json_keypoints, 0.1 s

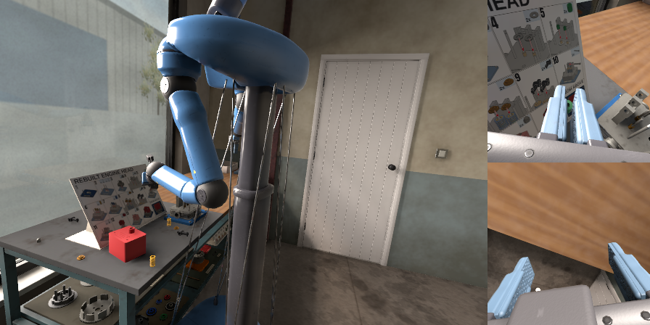R 468 -707 305, 4 -5 -100, 76 -64 7, 94. L 366 119 209, 75 -47 -47, -54 -84 0, 11. Base. Camera -549 800 527, 51 -84 -17, -84 -53 8
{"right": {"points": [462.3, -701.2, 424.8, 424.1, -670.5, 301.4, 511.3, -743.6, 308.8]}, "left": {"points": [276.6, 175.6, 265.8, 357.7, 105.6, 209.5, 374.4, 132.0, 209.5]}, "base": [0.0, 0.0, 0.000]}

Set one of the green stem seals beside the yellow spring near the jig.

{"right": {"points": [462.5, -701.0, 425.3, 424.2, -670.3, 301.9, 511.4, -743.3, 309.2]}, "left": {"points": [254.7, 174.2, 217.7, 338.5, 108.6, 161.4, 349.4, 125.7, 161.4]}, "base": [0.2, 0.0, 0.000]}
